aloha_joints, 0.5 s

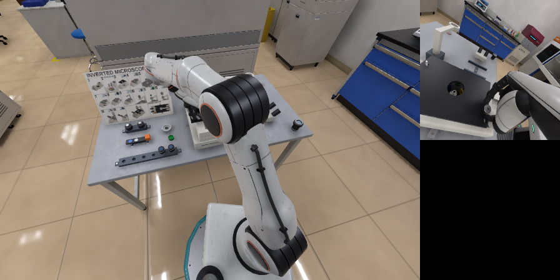R joints -40 31 78 -67 115 92, 566 267 890, 0 0 -100, 8 -100 0, 13, tips 12 42 176, 32 87 178, 9 64 98, -14 59 88, -31 58 80. Torso joints 377. Base. Camera 15 164 1434, 59 5 -80, 9 -100 0
[-0.698, 0.544, 1.361, -1.177, 2.003, 1.602, 0.09, 0.012, 0.042, 0.176, 0.032, 0.087, 0.178, 0.009, 0.064, 0.098, -0.014, 0.059, 0.088, -0.031, 0.058, 0.080, 0.377, 0.000, 0.000, 0.000]

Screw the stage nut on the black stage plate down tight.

[-0.697, 0.544, 1.361, -1.177, 2.004, 1.602, 0.00, 0.010, 0.056, 0.176, 0.035, 0.074, 0.177, 0.009, 0.064, 0.097, -0.014, 0.059, 0.088, -0.030, 0.058, 0.080, 0.377, 0.000, 0.000, 0.000]
